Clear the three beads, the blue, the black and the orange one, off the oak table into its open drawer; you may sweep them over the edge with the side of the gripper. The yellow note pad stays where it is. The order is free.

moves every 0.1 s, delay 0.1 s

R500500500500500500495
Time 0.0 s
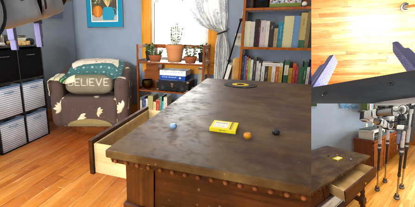C514 R403514472504600502479503402110e480466429

R507502499499500499500
R518506497499501496485
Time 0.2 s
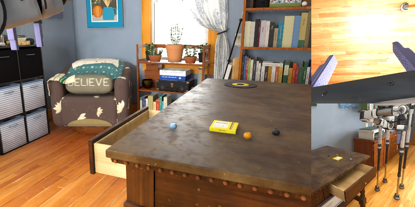C514 R403514472504600502479503402110e480466429

R532511495498501494500
R543515493497501492479e519500483
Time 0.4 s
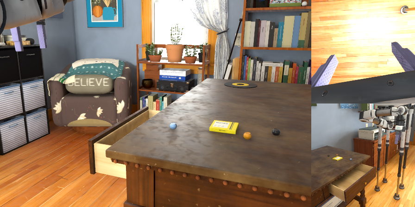C514 R407515471507600501478502402099e481466428

R550517492497502490500e521499480
R553517491497502489489e521499479
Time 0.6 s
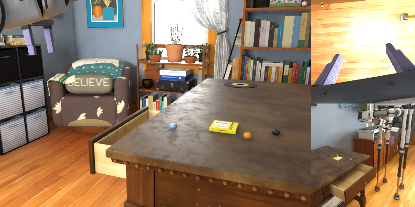C514 R417518470513599498478501403085e485466425

R552517491496502489500e520500480
R553518491496502489490e519500479
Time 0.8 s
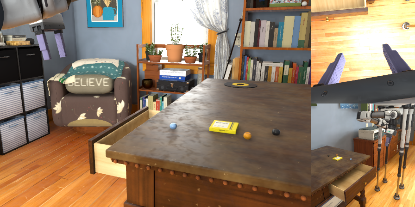C514 R428522468520598496476501403074e489466420

R552518491497502489500e517500479
R553517491497502489490e516500479
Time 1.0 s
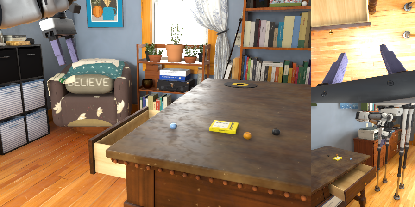C514 R438526466528596493475500403064e493466416

R553517492497501490500e514500480
R553517492497501490490e513500481
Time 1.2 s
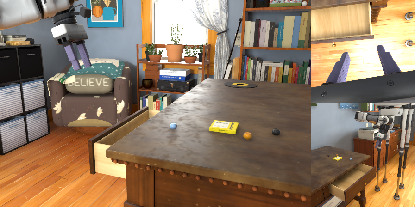C514 R449529464534593491474500404054e496466412

R552518491497502489500e512501482
R552517491497502489490e510500483
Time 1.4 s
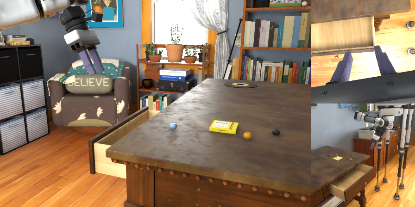C514 R460533462541591488473500404044e499467408

R552518492497502489500e509500484
R552517492497501489490e508500485
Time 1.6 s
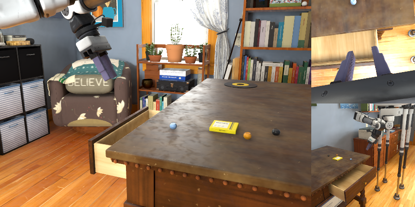C514 R471536460547587486472500404034e502467404

R551517491497501489500e507501487
R550517491497501490495e507502487
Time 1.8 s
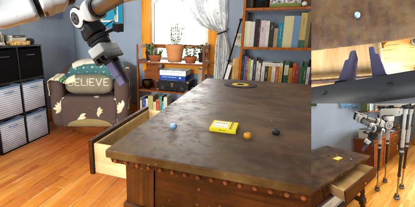C514 R481540458554583483471499404024e503467401

R545515493498502491500e505503491
R536512494498501493500e504502493
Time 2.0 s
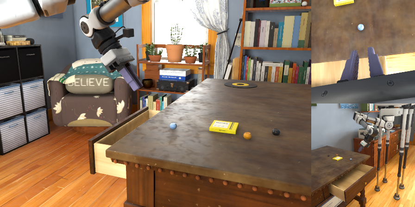C514 R491543456559578481470499405019e505467398

R522507496499500495500
R510503498
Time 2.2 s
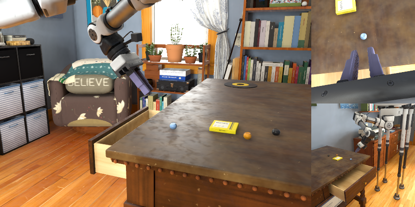C514 R498545455562575479469499405019e506468397

hold
hold
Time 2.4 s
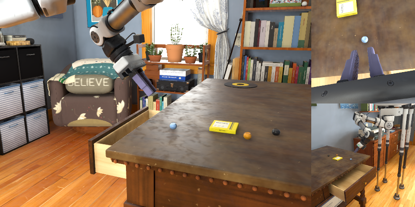C514 R499546455563575479469500405019e506468396

R501501500500501500500
R509507497500502500500
R519516493500503500500
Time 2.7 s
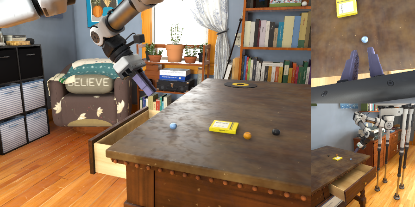C514 R499546455563575479469500405019e506468396

R530524489500503499500
R536528487500504499500
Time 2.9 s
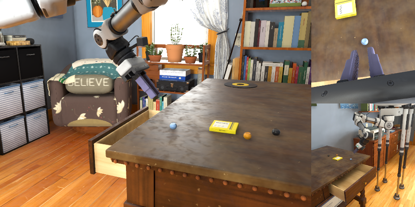C514 R503549454563575478467500406019e507470395

R537530486500505500500e508513486
R535528487500504500500
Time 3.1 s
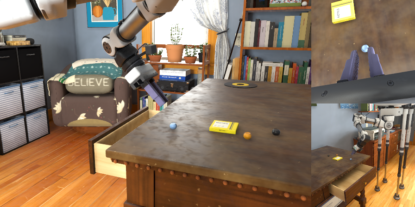C514 R510554451563574476464500407019e509473392

R530525489500503499500
R522521491
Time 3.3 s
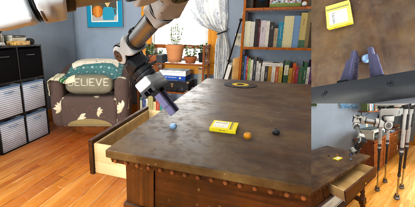C514 R517560448562574474461500408019e511475389

R511516495
R501512499
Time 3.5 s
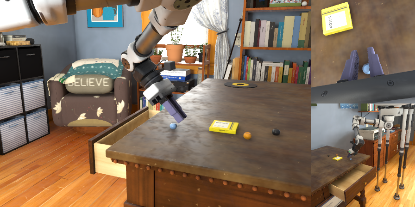C514 R522565446562574473460500408019e512478387

R492506504
R485502507
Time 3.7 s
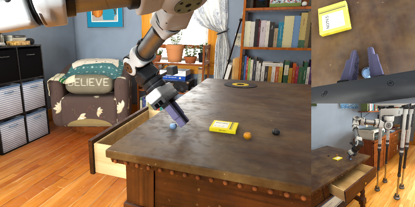C514 R523568446562574473460500408019e512479387

R478500510500500501500
R473500512e494502518
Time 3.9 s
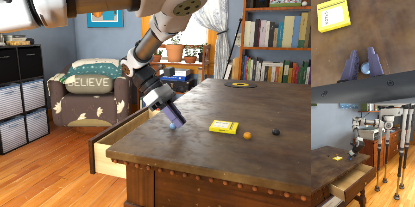C514 R520568447562574473460500408019e512480389

R468500513e492503522
R466500514e491504523
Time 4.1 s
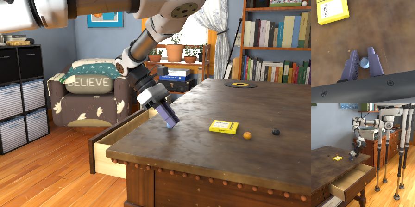C514 R515568449561574473460500408019e510481393

R465501515e490508524
R465500515500500501500e489507524
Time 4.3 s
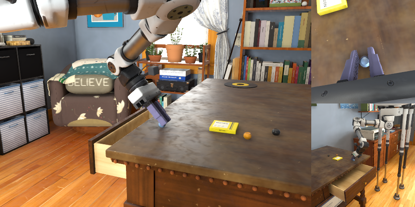C514 R508568452562574473460500408019e509482397

R464500515e488506524
R466498514e485499526
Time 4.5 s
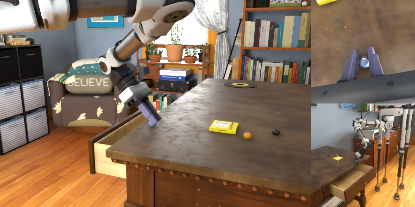C514 R501568455561574473460500408019e506483402

R474490511e485484521
R483481507e490479511
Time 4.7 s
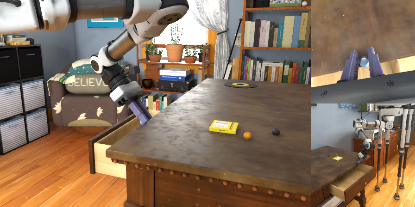C514 R494568458561575473460500408019e504484407

R492484503
hold
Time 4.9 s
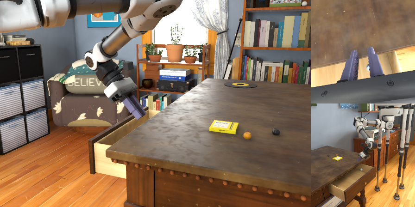C514 R490564460561574474460500408019e501479410

hold
hold
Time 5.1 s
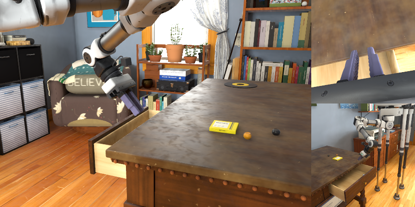C514 R489563460561575473460500408019e501478411

R511494494500497500500
R522487488501494500500
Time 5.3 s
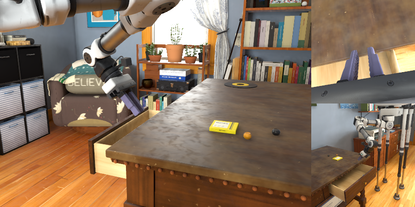C514 R489563460561575473460500408019e501478411

R534481482501491500500
R541479478500489500500e516472454
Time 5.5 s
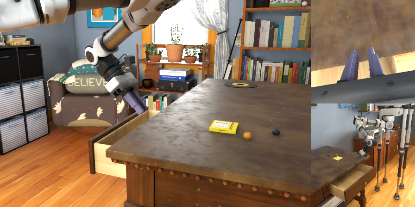C514 R493560458562575476464500407019e503476406

R547482475500487500500e514470448
R549486473500487500500e515482442
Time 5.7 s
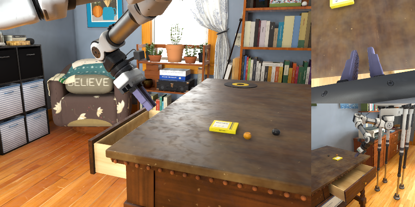C514 R501556454563575481471500404019e506470397

R549492473500487499500e515494440
R550496473500486499500e514505436
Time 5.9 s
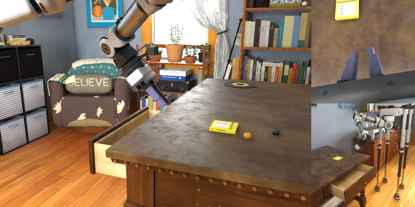C514 R511553448565575487480500402019e509466386

R550499473500486498500e510508437
R550500472500486498500
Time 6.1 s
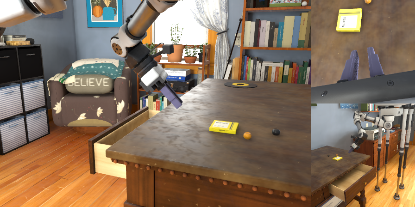C514 R521552443566575493490500401019e512466373

R550500474500486498500
R548499474500487498500e497506444
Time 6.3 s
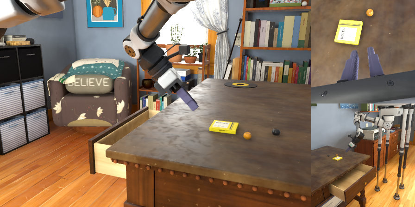C514 R531552437567574500499500400019e513467360

R541499478500489499500e496510451
R532500483501492499500
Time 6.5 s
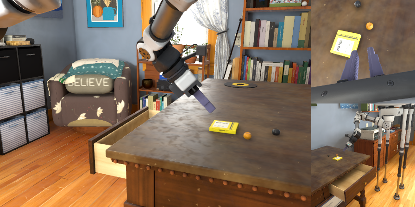C514 R541552432568573506509500400019e513467349

R518499491501495499500
hold
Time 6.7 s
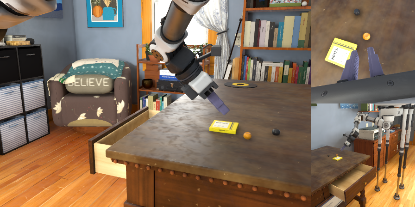C514 R548552428568573510515500401019e512469341

R500500500
hold
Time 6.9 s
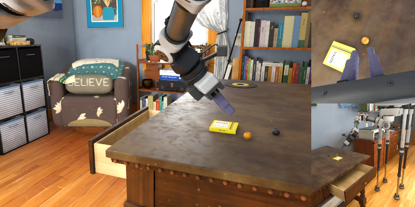C514 R550552427568573512517500401019e511469339

hold
R500500500
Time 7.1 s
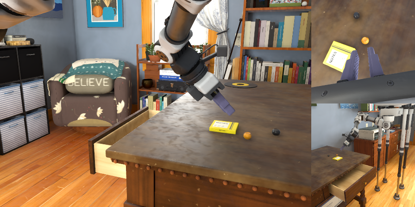C514 R550552427568573512517500401019e511469339

R506503501
R516508502
R528515503500501499500
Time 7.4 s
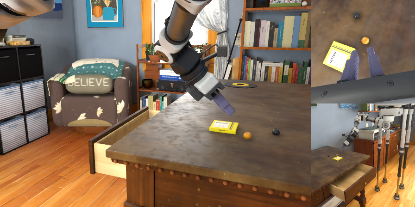C514 R550552427568573512517500401019e511469340

R537520504500501498500
R539522505
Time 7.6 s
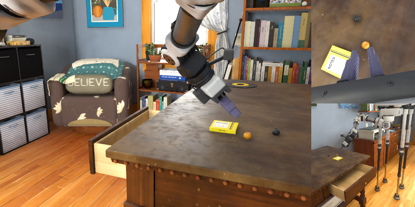C514 R556555428568572511516500401019e512472341

R536521504500501499500
R529519504
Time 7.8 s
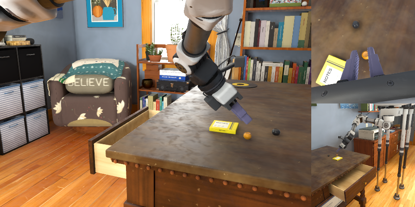C514 R564560429569572511516500401019e513476343

R522519503
R511515502
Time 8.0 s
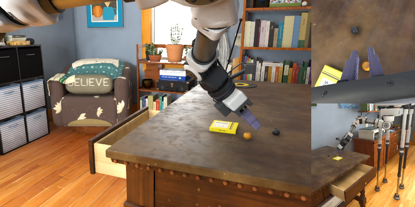C514 R570564429569571510515500401019e515480345

R497508499
R486503497
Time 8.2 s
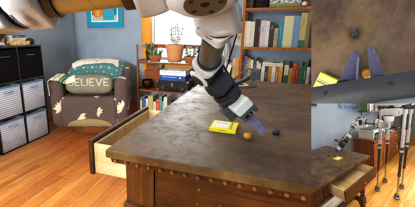C514 R573567430569571510515499401019e515483346

R481501496501502500500
R477501497500506500500e500497502
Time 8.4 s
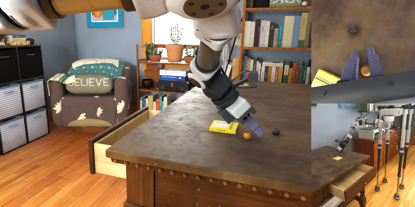C514 R570568429569571510515500401019e515483345

R471501496500512501500
R465500497499516501500
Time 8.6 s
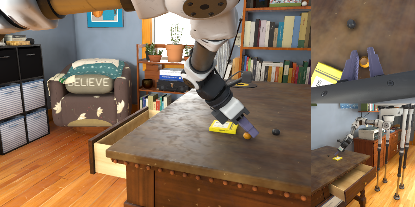C514 R566568429570571508512500401019e515483345

R463500498500518502500
R463500501500519502500
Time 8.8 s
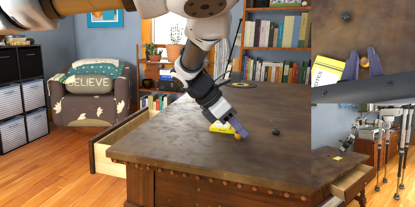C514 R559568428570572501501500400019e515483348

R463501502500519502500
R463501505499519501500
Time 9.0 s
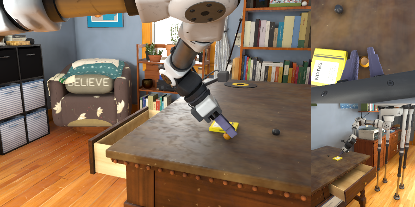C514 R552568428568573492488501401019e516485352

R463501507500519501500
R464500510500518501500
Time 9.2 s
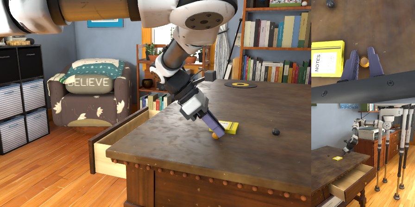C514 R544568429566573483475500403019e517487357

R464500512500517502500e499509533
R465501514500514501500
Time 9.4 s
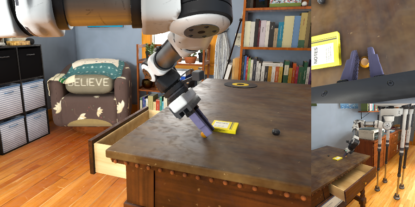C514 R537568431563574475463501407019e517491363

R466501516500509501500
R467501517500505501500
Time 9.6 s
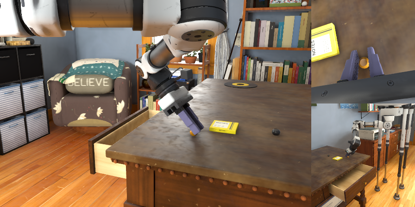C514 R530568433560574469453501412019e516492370

R468500518
R468500519
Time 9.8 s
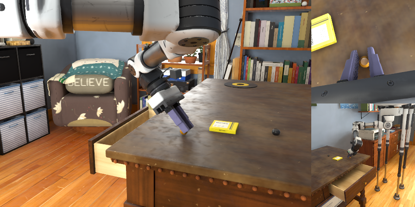C514 R523568437558574467450500413019e516495376

R467500519
R468500519500500501500
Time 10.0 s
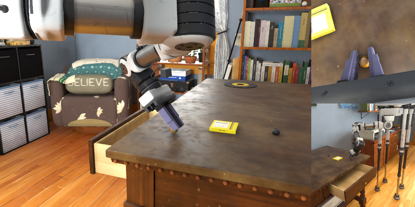C514 R516568441558574467449501414019e515497381

R468500519
R468500518
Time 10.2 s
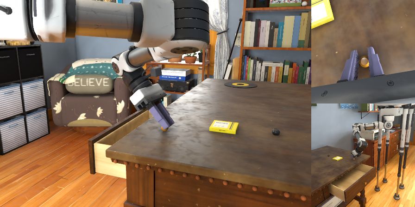C514 R510568445557575467449500414019e513498386

R467501518
R468501518
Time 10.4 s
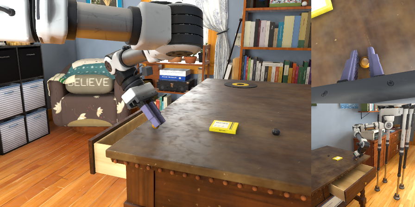C514 R503568449557575467449500414019e511500392

R468500519
R473494516
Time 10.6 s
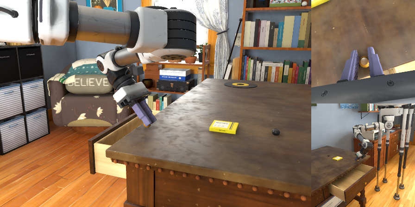C514 R497568452557575467449500414019e509502397

R480484511
R490481506
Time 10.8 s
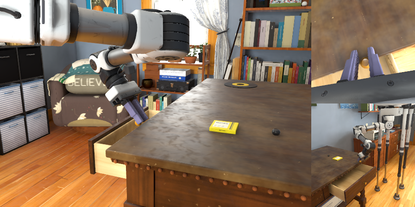C514 R491568456557575467449500414019e506502403

R496489502
hold
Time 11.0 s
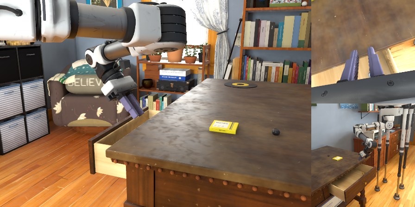C514 R488563457557575467449501414019e505498405

hold
R500500500
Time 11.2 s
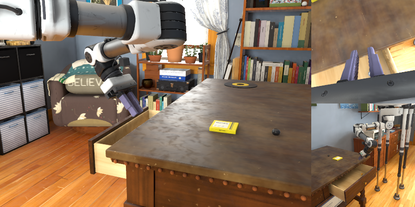C514 R488563457557575467449500414019e505498405

hold
hold
